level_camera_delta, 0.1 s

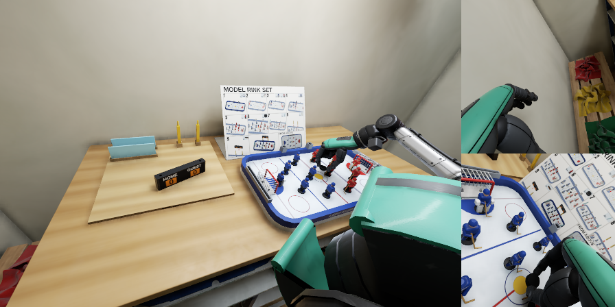R 384 363 503, 0 100 0, -76 0 65, 9, tips 15 30 124, 15 62 125, 7 45 63, -10 42 56, -22 42 51. L -503 203 -246, 0 100 0, 71 0 -70, 96, tips 15 12 123, 21 -106 124, 4 -106 125, -13 -107 122, -28 -104 102. Base. Head -46 29. Camera 436, 6 56 82, 99 -10 0

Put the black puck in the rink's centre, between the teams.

R500520499500500500491t501515495i502486495m500500500r500499501l500500500 L500500500 B500500500 E501500
